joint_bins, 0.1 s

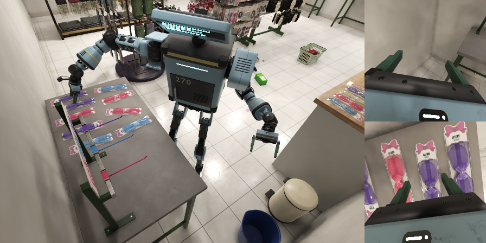R joints 112 104 -125 76 89 -40 -168, 267 -789 76, 32 -24 -92, -60 -80 1, 79. L joints -26 6 49 128 -94 43 -66, 277 481 142, 96 -2 -28, -8 -98 -19, 110. Torso joints 489. Base. Camera 981 225 996, -65 -19 -74, -34 94 5

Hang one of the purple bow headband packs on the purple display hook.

128 128 128 127 129 128 128 183 128 128 128 128 128 128 128 255 128 125 117 128
